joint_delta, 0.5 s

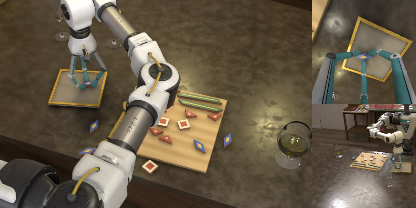R joints 100 5 -81 63 -95 97 137, 625 116 848, 0 0 -100, -19 98 0, 26, tips 0 -19 200, 16 10 200, -18 11 200. Torso joints 211. Base. Camera -238 -502 1820, 64 28 -72, 40 -92 0

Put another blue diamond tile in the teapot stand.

R503500501500502503500507t500496500i503501500m498501500 B500500500
